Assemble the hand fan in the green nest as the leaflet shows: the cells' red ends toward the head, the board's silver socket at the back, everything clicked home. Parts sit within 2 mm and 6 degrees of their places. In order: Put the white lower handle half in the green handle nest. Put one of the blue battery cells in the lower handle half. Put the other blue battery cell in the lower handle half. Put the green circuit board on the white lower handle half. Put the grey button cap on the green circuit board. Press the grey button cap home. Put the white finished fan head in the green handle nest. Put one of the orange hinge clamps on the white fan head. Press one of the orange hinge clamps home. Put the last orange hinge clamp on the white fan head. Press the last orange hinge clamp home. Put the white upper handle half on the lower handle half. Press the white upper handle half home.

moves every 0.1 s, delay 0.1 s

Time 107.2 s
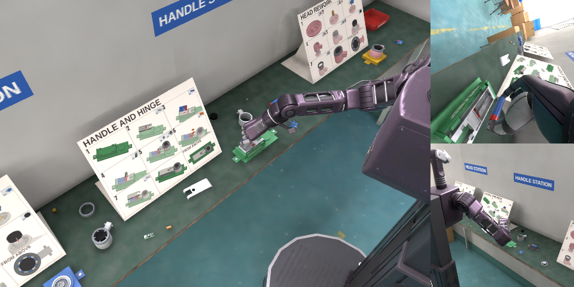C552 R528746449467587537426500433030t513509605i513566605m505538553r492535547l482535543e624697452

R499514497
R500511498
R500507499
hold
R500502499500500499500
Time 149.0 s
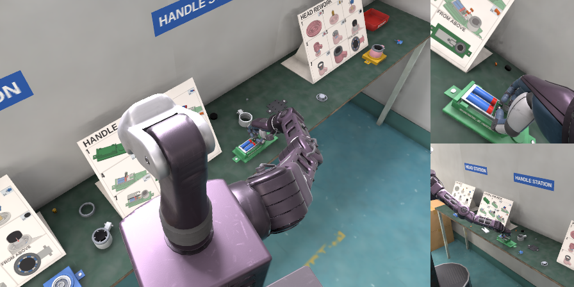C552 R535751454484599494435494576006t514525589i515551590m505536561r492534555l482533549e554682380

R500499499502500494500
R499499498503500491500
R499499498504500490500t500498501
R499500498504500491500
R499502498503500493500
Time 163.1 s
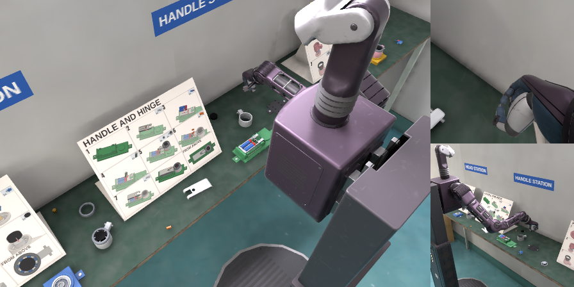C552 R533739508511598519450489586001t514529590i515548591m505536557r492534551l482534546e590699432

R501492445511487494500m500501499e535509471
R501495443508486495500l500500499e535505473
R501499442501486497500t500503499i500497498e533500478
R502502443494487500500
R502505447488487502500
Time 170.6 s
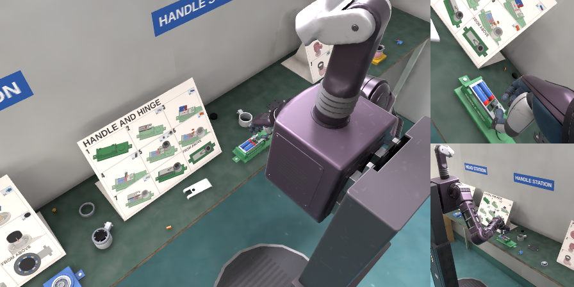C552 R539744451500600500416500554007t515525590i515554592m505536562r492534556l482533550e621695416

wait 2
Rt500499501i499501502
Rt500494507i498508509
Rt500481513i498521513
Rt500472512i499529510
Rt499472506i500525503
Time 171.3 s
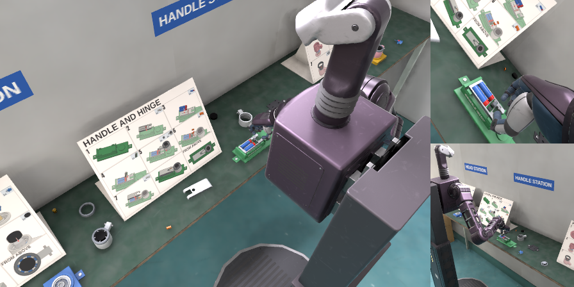C552 R539744451500600500416500554026t515514601i512569604m506536563r492534556l482533550e621695416

Rt498482501i500514499
Rt498491499i500505499
hold
hold
R499493500502499498500t500510501i500490501
R499487501504499497500t500511503i500490503m500500499r500500499l500500499
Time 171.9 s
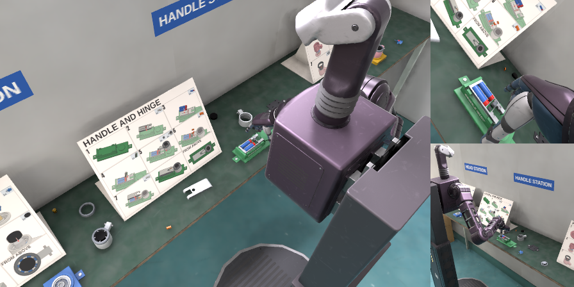C552 R539744452501600501416500554057t513492604i512586605m506536563r492534556l482533550e621695416

R500486505508499495500t500507501i500495501r499500500l500499500
R500490509511499493500t500508501i500492501r500500499l500500499
R500493512514499491500t501521500i501477500m500500498r500500498l500500498
R501495514516498490500t502535496i503466495m500500497l501500498
R502495516517498490500t500494498i500510497m500500501r500500501l500500501
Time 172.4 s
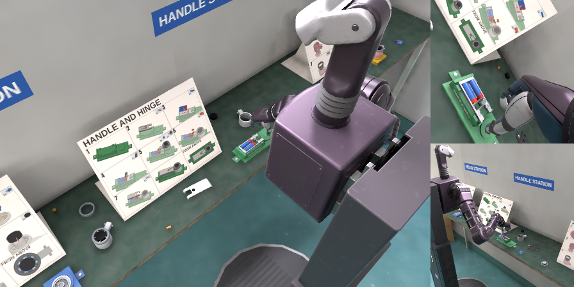C552 R540739457512597520415500552017t513517606i514558607m506536560r492534554l482533548e619696418

R501495516517498490500t499493499i499511499
R501495516516498490500t499477500i498524500
R501496515516498490500
R502497514515498491500
R501497512513499492500
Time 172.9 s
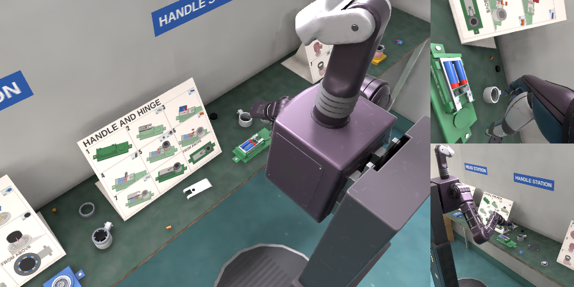C552 R541736465525586545413500549043t513501605i512578606m506536562r492534556l482533550e616698418

R501498509510499494500
R500498506507499496500
hold
hold
hold
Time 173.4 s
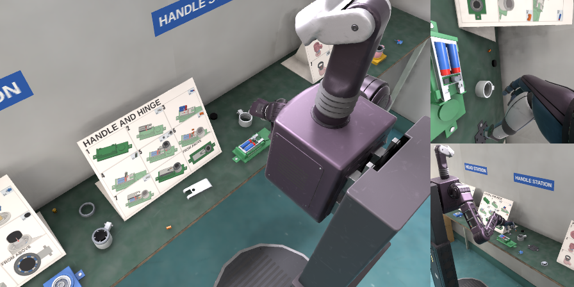C552 R542735468530579554412500548045t513500605i512578605m506536562r492534556l482533550e614698418

hold
B500503500
B500509500
B500516500
B500523500
B500530500
B500536500
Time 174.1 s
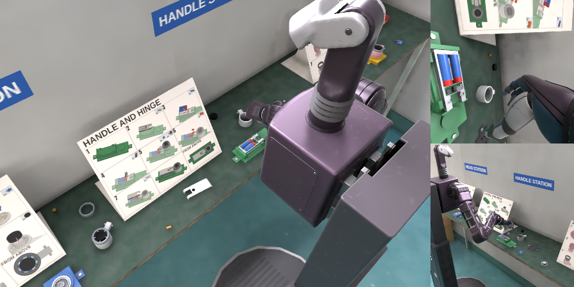C552 R536735463529579554412500548045t513500605i512578605m506536562r492534556l482533550e607698412

B500542500
B500548500
B500554500
B500558500
B500562499
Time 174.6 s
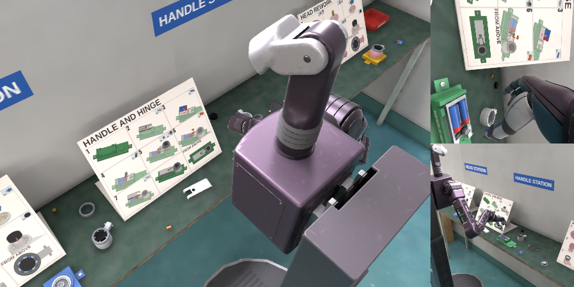C552 R519735447529579554412500548045t513500605i512578605m506536562r492534556l482533550e589698395

B500565499
B500569500
B500572500
B500575500
B500576500
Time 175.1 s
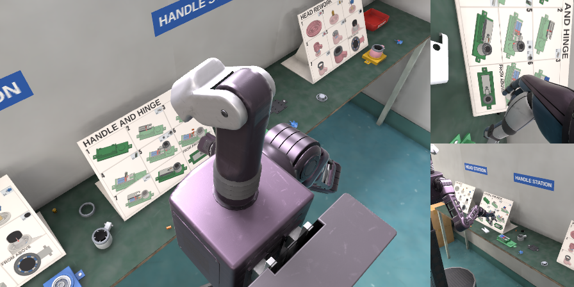C552 R493735424530579554412500548045t513500605i512578605m506536562r492534556l482533550e562698370

B500576500
B500576499
B500576499
B500575500
B500575500
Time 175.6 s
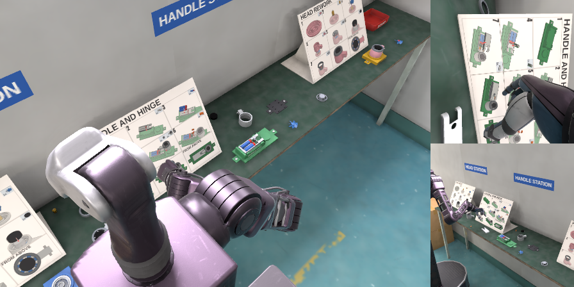C552 R464735397530579554412500548045t513500605i512578605m506536562r492534556l482533550e533698344

B500572500
B500569500
B500565500
B500561500
B500557500
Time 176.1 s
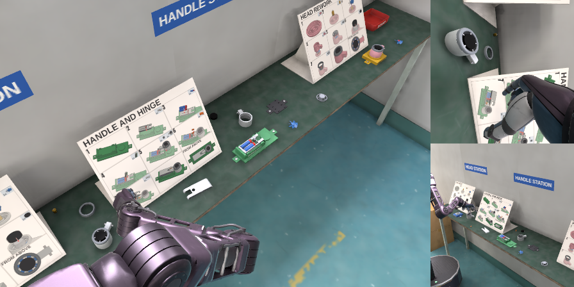C552 R437735373530579554412500548045t513500605i512578605m506536562r492534556l482533550e507698320

B500551500
B500547500
B500541500
B500535500
B500529499
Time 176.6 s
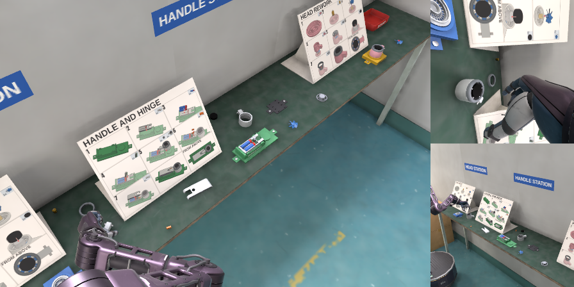C552 R418735356530579554412500548045t513500605i512578605m506536562r492534556l482533550e490698305

B500522499
B500515500
B500508501
hold
hold
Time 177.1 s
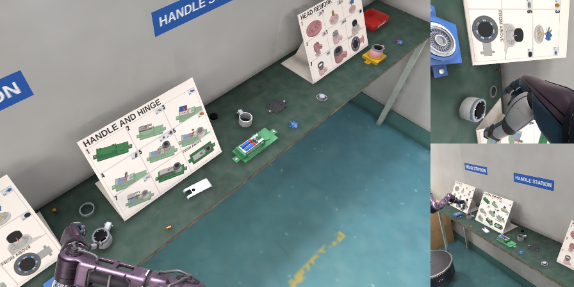C552 R412735350530579554412500548045t513500605i512578605m506536562r492534556l482533550e484698300

hold
hold
hold
R500501501498500501500
R501504504496500502500
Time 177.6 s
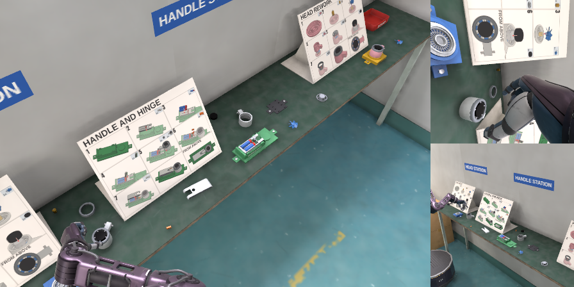C552 R412735350530579554412500548045t513500605i512578605m506536562r492534556l482533550e484698300

R502506507493500504500
R502508507491499505500
R502509508490499506500
R502508508491500505500
R502506506492500504500
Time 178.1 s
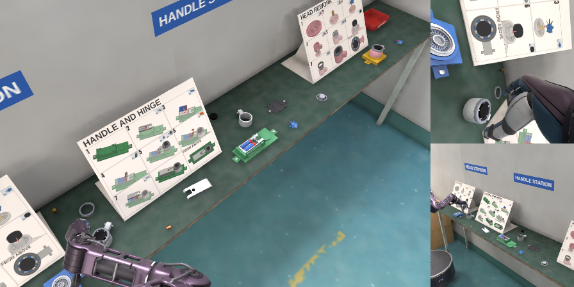C552 R413739354523587543412500547045t513500605i512578605m506536562r492534556l482533550e487695304

R501504504495500503500
R500503502497500502500
hold
R500500500
hold
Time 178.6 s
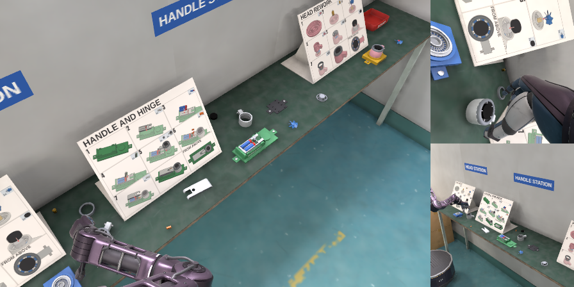C552 R413741355520591537412500548045t513500605i512578605m506536562r492534556l482533550e487694305

hold
R500507501500499500500
R500515503
R501520505
R502521506
R502519505
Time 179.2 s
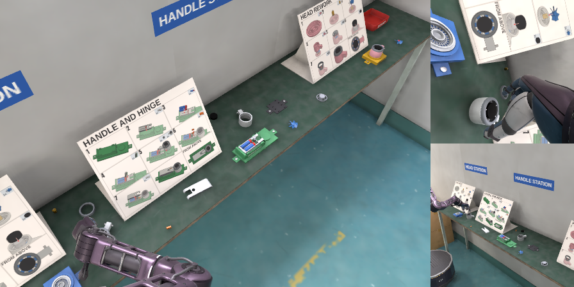C552 R414746357520591537412500547045t513500605i512578605m506536562r492534556l482533550e486695304

R502517504
R501510502
hold
hold
hold
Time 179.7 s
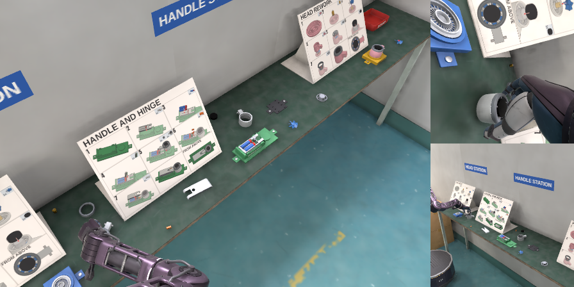C552 R415752358520591537412500547044t513500605i512578605m506536562r492534556l482533550e485696303

Rt500504500i500496500
hold
Rt500504500i500496500
Rt500504500i500496500
Rt500504500i500496500
Rt500504500i500496500
Rt500503500i500496500
Rt500503500i500496500
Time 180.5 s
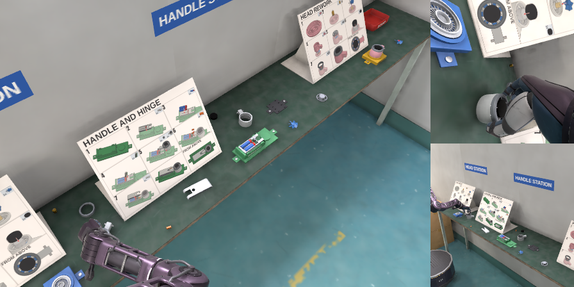C552 R415752358520591537412500547033t513507605i512571605m506536562r492534556l482533550e485696303

Rt500504500i500501500
Rt500503500i500496500
Rt500507500i501491500m500500498r500500498l500500498
Rt501510499i502486499m500500497l501500498
R499496500t501511499i501488499r500500497
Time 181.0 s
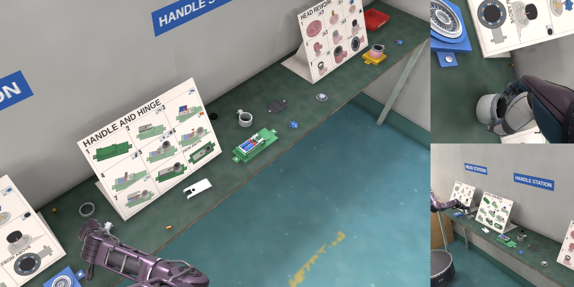C552 R415752358520591537412500547031t512508605i513569606m506536561r492534554l482533549e485696303

R499491500t501513499i501487499m500500497l501501498
R499483500501497500500m500500497r500500498
R500477499502494499500r500500498l500500498
R499473497503489499500m500500497r500500498l500500498
R497474494504485499500
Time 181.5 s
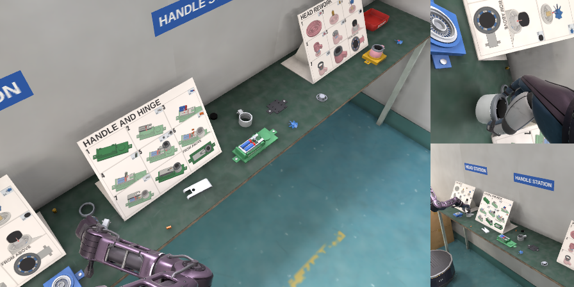C552 R415744358518590541409500540031t513509605i513569606m506536557r492534551l482533546e489691307

R494478490504482499500m500500497r500500498l500500498
R491483486504481498500
R490487484505480499500m500501498r500500498l500501498
R489489484505480499500
R490489484505480500500
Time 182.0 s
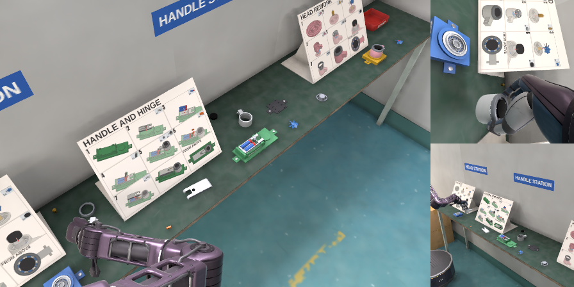C552 R411736352505586551400500510031t513509605i513569606m506537553r492534548l482534543e494682312

R489488485505480500500r499501499l500501499
R490489485505480501500
R490489485505480501500
R490489486504481501500
R491490487504483500500r500501499
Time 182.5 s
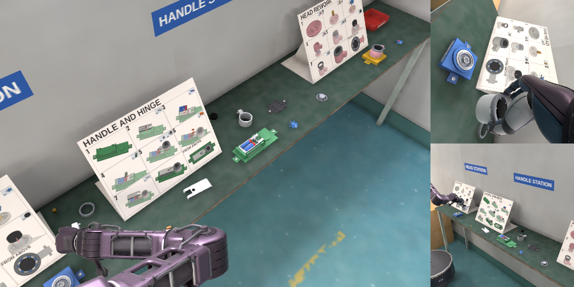C552 R405730345486581557403499477032t513509605i513569606m506537553r491535548l482535542e496674318

R493492490503486500500
R495495492503490500500
R497497495501494501500
R497498497
R499499499500499500500
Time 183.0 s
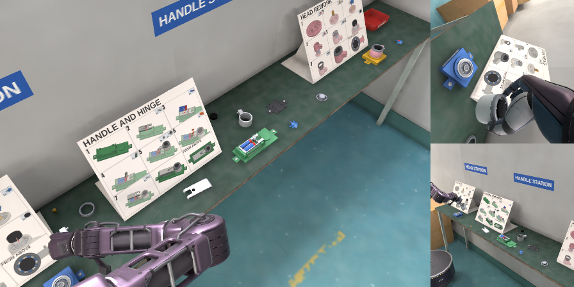C552 R403728342476579557407499463032t513509605i513569606m506537553r491536547l482535542e496670321

hold
hold
hold
B499498501
B498495502
B497492503
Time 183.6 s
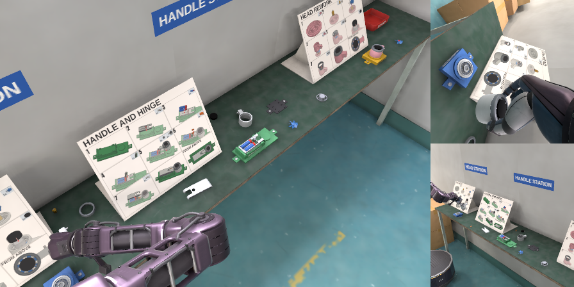C552 R403728343477579557407500462032t513509605i513569606m506537553r491536547l482535542e497670322

B495488505
B494484507
B492481508
B491478509
B490474510
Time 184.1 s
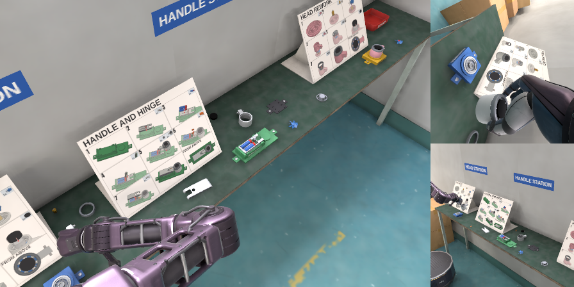C552 R409728345475579556408500460032t513509605i513569606m506537553r491536547l482535542e503670326

B489471512
B487468513
B485464515
B484460516
B484458517
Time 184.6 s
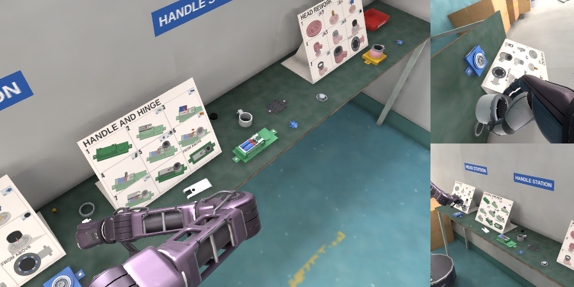C552 R421728351472579555411500455032t513509605i513569606m506537553r491536547l482535542e516670337

Rt502513499i501488498r500501500 B483456518
B482453520
B481450521
B479447522
B478445522
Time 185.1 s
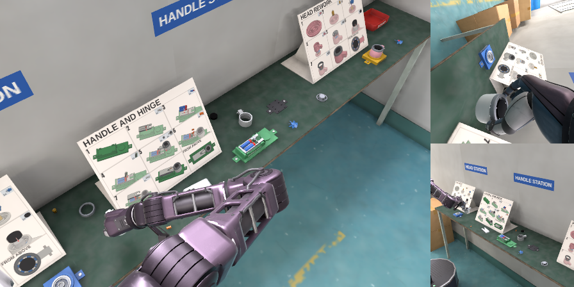C552 R437728360468579553414500449032t514508605i513568605m506537553r491536547l482535542e533670352

B478444523
B478441524
B477439525
B476438525
B475436526
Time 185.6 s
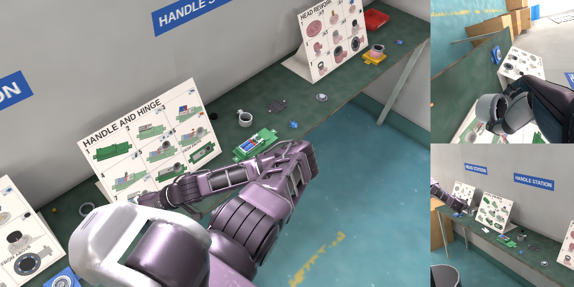C552 R456728372464579550419500442032t514508605i513568605m506537553r491536547l482535542e552670373

B475434527
Rt500514499 B475434527
B474432528
B474432528
B474431528
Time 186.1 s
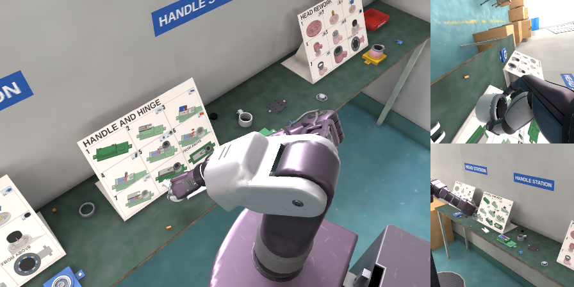C552 R477728388459579546425500434031t514509605i513569605m506537553r491536547l482535542e571670399

B474431528
B474431528
B473430529
B473430529
Rt499513499 B473431529
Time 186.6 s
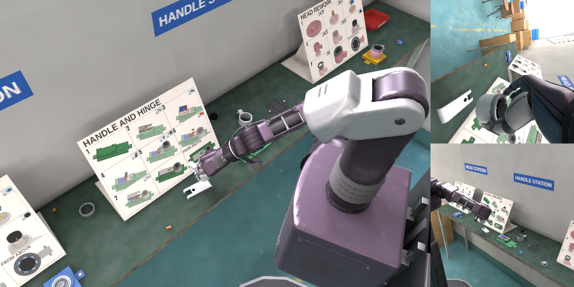C552 R496728407455579542432500427031t514509605i513569605m506537553r491536547l482535542e589670427

B474432528
B475433527
B475432527
B475434527
R499500499 B475435527
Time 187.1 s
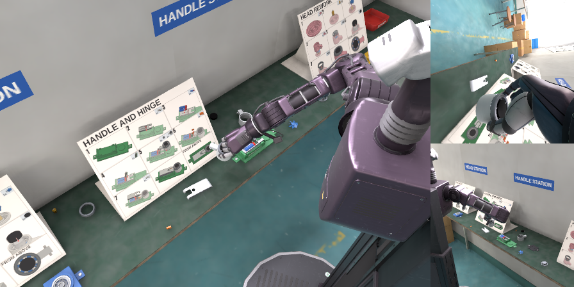C552 R512728427451579537440500420031t513509605i513569605m506537553r491536547l482535542e603670457

B476437526
B476439525
B477440524
B478443523
B479444523
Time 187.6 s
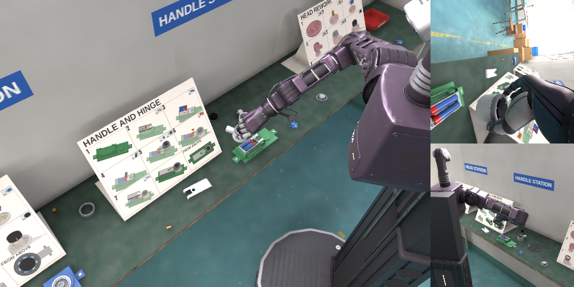C552 R525728447448579532447500415031t513509605i513569605m506537553r491536547l482535542e613670484

B479447522
B480449521
B481452520
B482454519
B483457518
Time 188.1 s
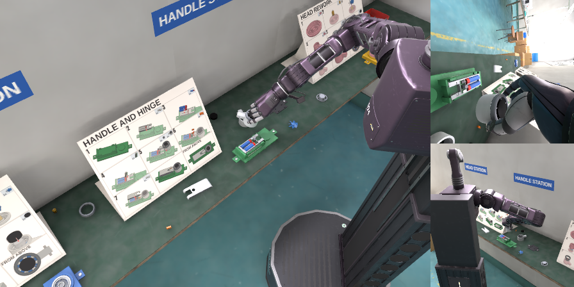C552 R535728464445579528454500411031t513509605i513569605m506537553r491536547l482535542e620670508

B485460516
B486464515
B486466514
Rt502513499 B488470513
B489472511
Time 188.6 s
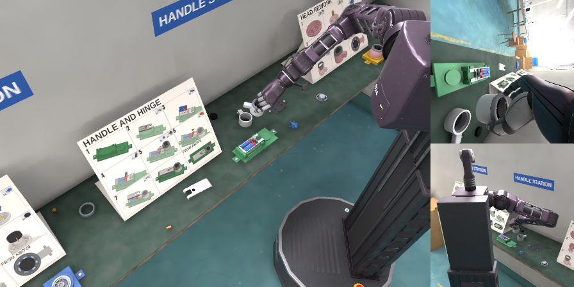C552 R541728476444579525459500409031t513509605i513569605m506537553r491536547l482535542e623670525

B490476509
B492480508
B494484507
B495486506
B496490504
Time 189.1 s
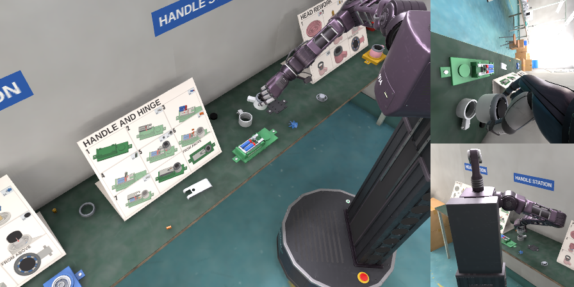C552 R544728483443579524461500408032t514509605i513569605m506537553r491536547l482535542e625670534

B497494503
Rt500513499
hold
hold
hold
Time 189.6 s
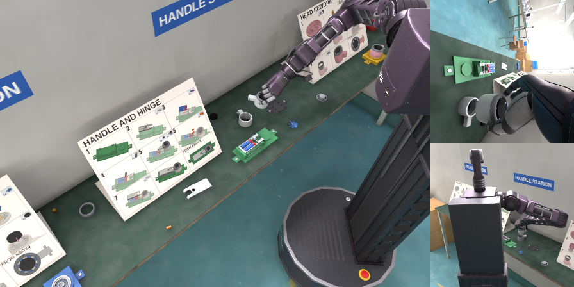C552 R544728484443579524462500408032t514509605i513569605m506537553r491536547l482535542e625670535

hold
hold
hold
R500500496500497499500
R501500494500494498500
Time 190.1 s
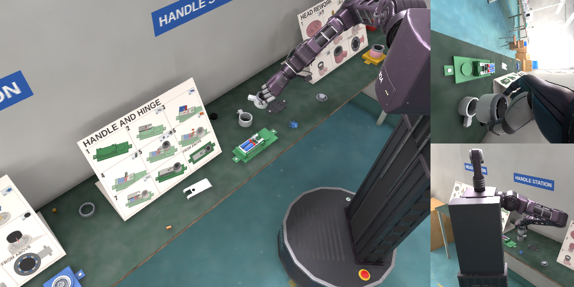C552 R544728484443579523463500407032t514509605i513569605m506537553r491536547l482535542e625670536

R501501491500490498500
R502502488499487497500
R503502485499484496500
R503502484499482495500
R503502483500482495500t499513498i501488499
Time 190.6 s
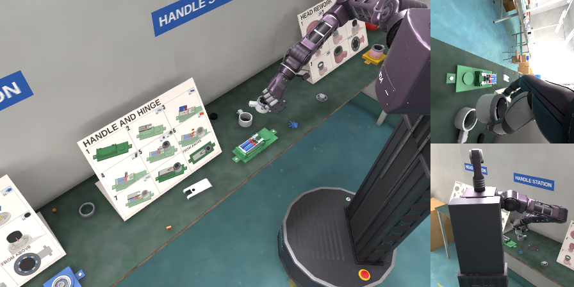C552 R545729478444582510484501401032t514509605i513569605m506537553r491536547l482535542e617665537

R502503483500482495500
R503503482500481495500
R503502481499481495500
R503502481500481494500
R503502481501481494500
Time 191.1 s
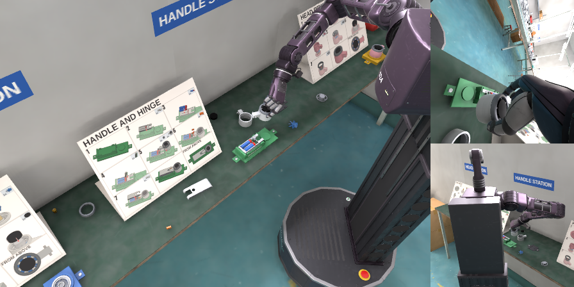C552 R547731469450587493514500401031t512509604i513569605m506537553r491536547l482535542e608664535

R502505484501482495500
R502508486501483496500
R501517490501485496500
R501524494501487497500
R500525498501491497500t502513499
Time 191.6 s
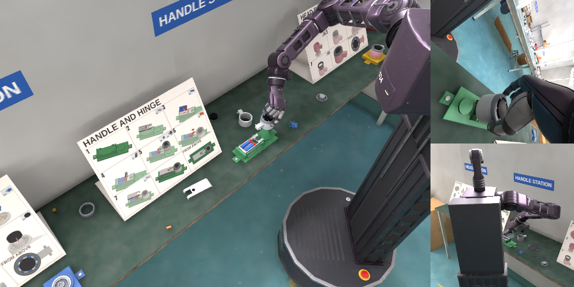C552 R548737464460590482541500409031t512509604i513569605m506537553r491536547l482535542e600670530

R500519499501494498500
R501510499
R501504499
hold
hold
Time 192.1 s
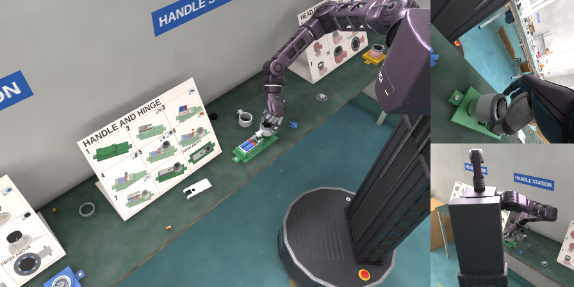C552 R548742464463591481545500411031t513509604i513569605m506537553r491536547l482535542e599674527

R501502499500498502500
R501506499500497504500
R501510499
R500513499500499502500
R500513499
R500511500
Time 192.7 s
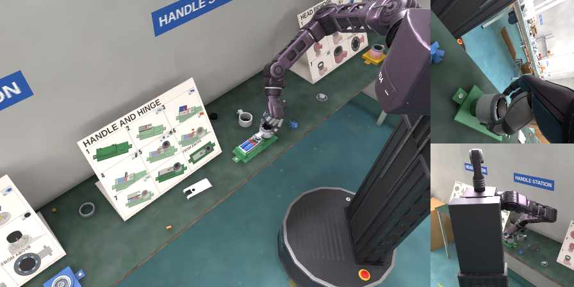C552 R548746463460589479548501412031t513509604i513569605m506537553r491536547l482535542e599676526

R500506500
R501502499500500500500
hold
hold
Rt501509499i501490499
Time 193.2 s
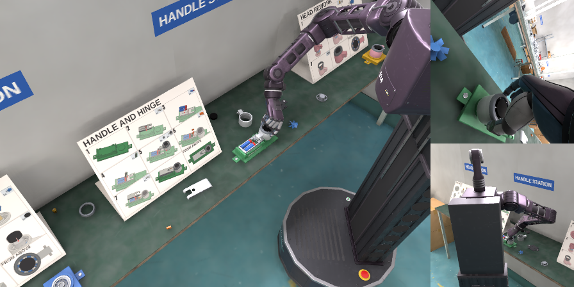C552 R548748464460589479548501412031t513509604i513569605m506537553r491536547l482535542e600677526

R500501499t500503500i500497500
Rt500499500i500501500
Rt500497500i500503500
R500501499t500495500i500505500
Rt500493500i500507500m500499504r500498502l500499503
Rt500496500i500505500m500500505r500499503
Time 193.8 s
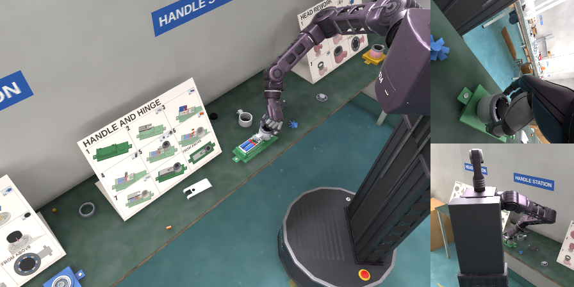C552 R548749464460589479548501412038t513505604i512573605m506537553r491536547l482535542e599677525

Rm500500505r500498506l501498505
R500499499m500500505r500499504l500499502
R500494499m500500504l501498503
R500488499m500500503r500500502
R500482499
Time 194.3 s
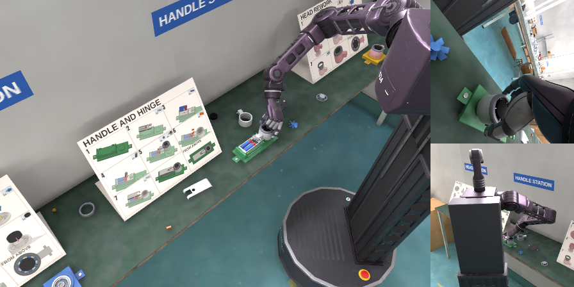C552 R548747464460589479548501412042t513501604i512577605m506537561r492534553l482532548e600676526

R500478499m500500501r500500502l500500501
R500479500r500500502
R500484499
R500492499l500501501
hold
